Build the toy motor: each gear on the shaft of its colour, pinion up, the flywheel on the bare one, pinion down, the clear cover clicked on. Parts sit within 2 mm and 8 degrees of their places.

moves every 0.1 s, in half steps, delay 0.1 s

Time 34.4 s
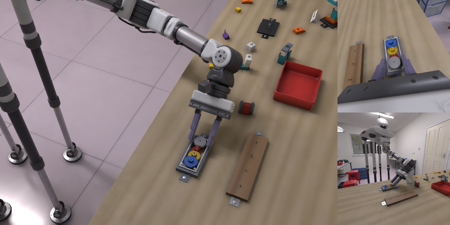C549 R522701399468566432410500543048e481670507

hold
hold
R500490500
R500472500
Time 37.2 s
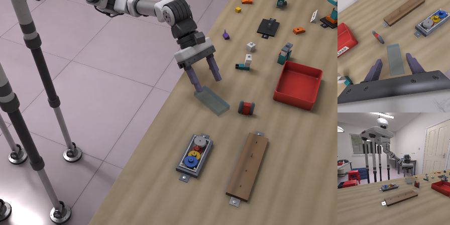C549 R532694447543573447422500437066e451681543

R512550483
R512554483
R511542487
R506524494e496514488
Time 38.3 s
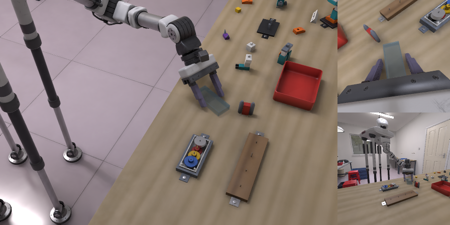C549 R536706443543572446422500438062e450686538

hold
R500500500500500500460
R500500500500500500490
R500500500500500500490
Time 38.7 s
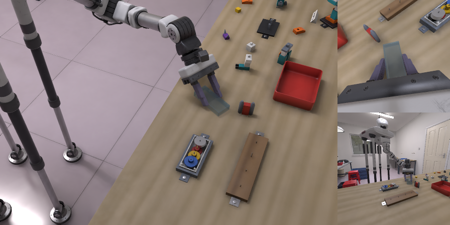C549 R536706443543572446422500438046e450686538

R500496500500500500490
R500482500
R500464500
R498436495500504500500
R495418483500510500500
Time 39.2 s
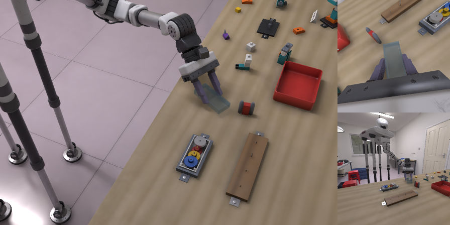C549 R536703443543572446422500438046e451684539

R486430457500528500500
R479458429500544500500
R476480415500554500500
R474492414500556500500
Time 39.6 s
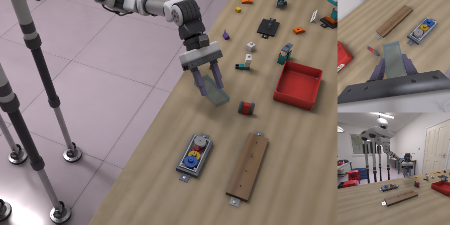C549 R533689434532572439411500453046e462676538

R473498416498554499500
R473500416498554499500
R472500418500554500500
R472502420500554500500
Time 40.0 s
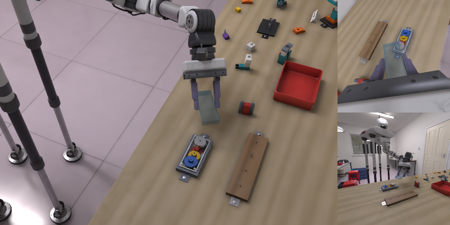C549 R527688416505572431400500492046e473669528

R474504420500554500500
R476512425501552498500
R482526443499540497500
R488536464498526499500
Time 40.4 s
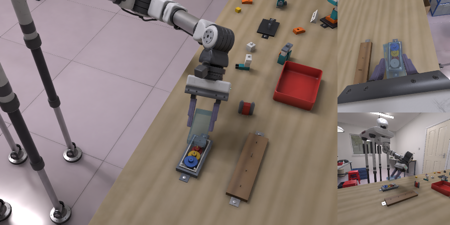C549 R521689400478573435405500531046e484663512

R493534483
R498524495
hold
hold
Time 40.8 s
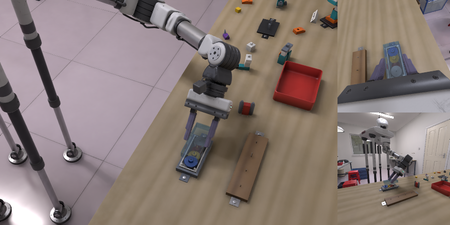C549 R519695395471572437409500542046e485664505

R502500501
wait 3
R499500497
R498502493
R497504490500502500500
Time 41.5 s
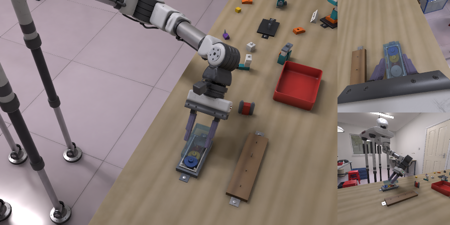C549 R520696395471572437409500542046e485665505

R497506490
R497506490
R498508493
R499510496
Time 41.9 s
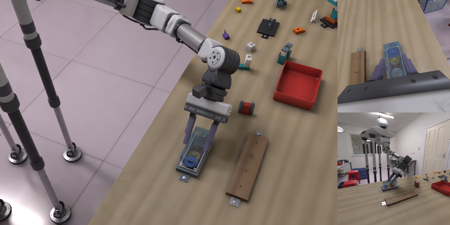C549 R519697392471572437409500542046e485665504

R499510497
R500510500
R500510500
R500512500
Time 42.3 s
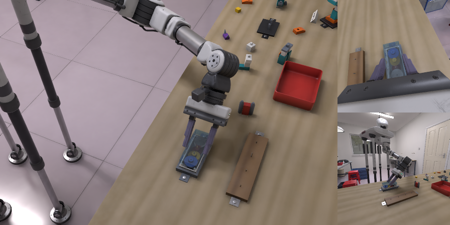C549 R519699392471572437409500542046e485665503

R500512500e495510496
R500510500
hold
hold
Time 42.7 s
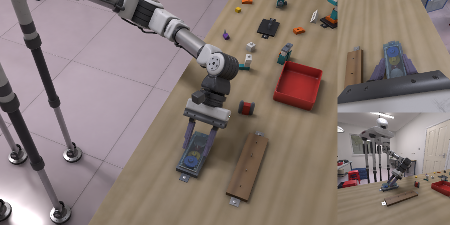C549 R519701392471572437409500542046e484667503

R500506500
R500510500
R500516500
R500520500
R500524500
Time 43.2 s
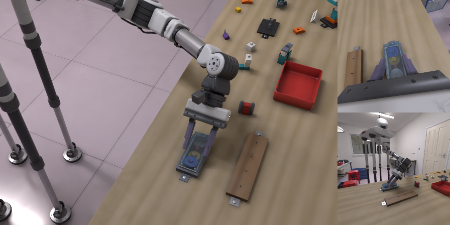C549 R519701392471572437409500542046e484667503

R500528500
R500532500
R500534500
R500538500
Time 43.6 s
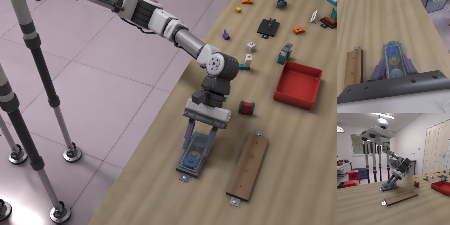C549 R519701392470571437409500542046e484667502

R500540500
R500542500
R500544500
R503506499503500499500
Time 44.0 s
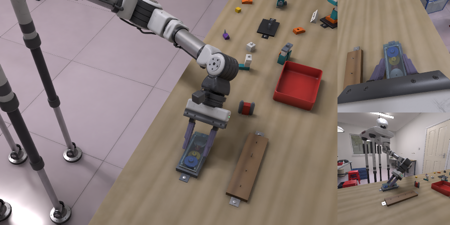C549 R519701392470570436409500542046e483668502

hold
hold
hold
hold
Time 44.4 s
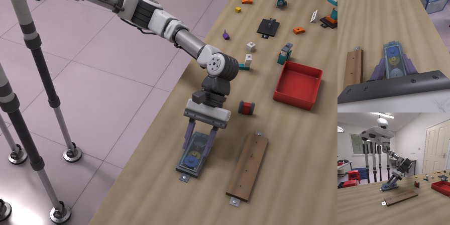C549 R519701392470570436409500542046e483668503

hold
R500502500500500500500
hold
hold
hold
R500500500
hold
hold
hold
R500500500500500500514
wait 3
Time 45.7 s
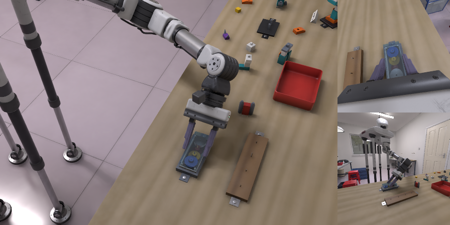C549 R519701392470570436409500542046e483668503

hold
hold
R500498500
R501490503505500498500
R504476508
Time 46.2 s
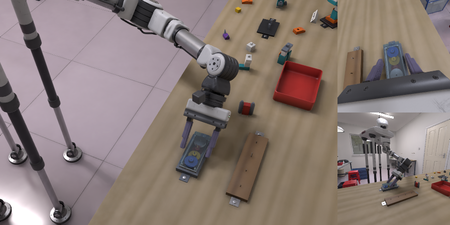C549 R519701392470570436409500542060e483668503

R507456517
R513438528
R518428538
R519430543
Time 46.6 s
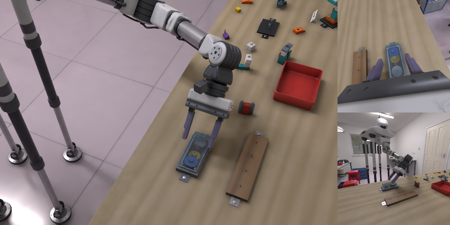C549 R520693395471572437409500542060e485663505

R517442540
R514458533500502500500
R510474520
R507484511
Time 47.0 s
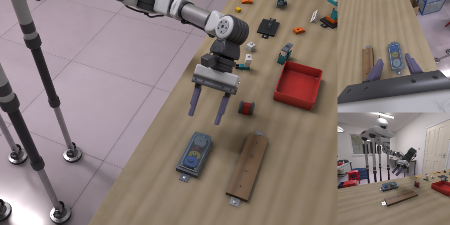C549 R524680403471572437409500542060e487657510

R502494505
hold
hold
hold
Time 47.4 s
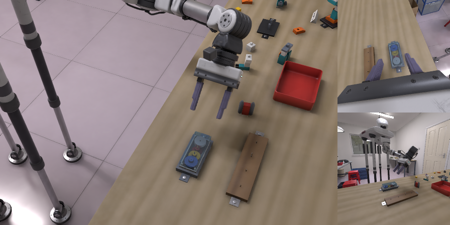C549 R525678405471572437409500543060e487656511

hold
hold
hold
hold
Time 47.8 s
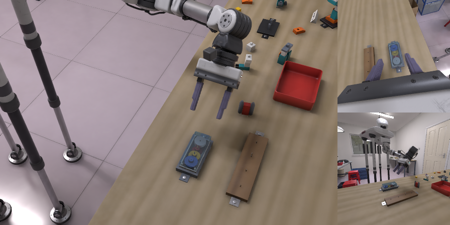C549 R525678405471572437409500543060e487656511

hold
hold
hold
hold
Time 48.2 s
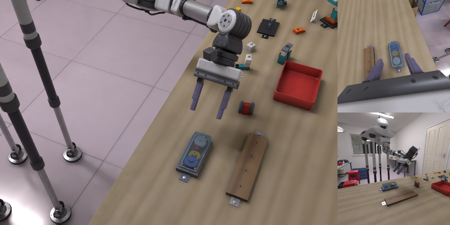C549 R525678405471572437409500543060e487656511

done
